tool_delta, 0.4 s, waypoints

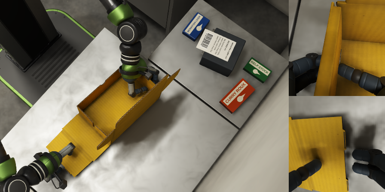R -251 1233 106, 22 95 22, -67 31 -67, 46, tips 0 -32 130, 12 31 131, -12 31 131. L 21 1246 346, 44 82 -36, -66 3 -75, 5, tips 0 9 125, 12 -13 129, -12 -13 126. Base. Camera 2030, 1 97 25, 100 -1 0

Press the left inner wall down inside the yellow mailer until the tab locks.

R503501502500500500499t500500500i500500500m500500501 L499500497495503501515t500510503i500494501m500492503 B500501500
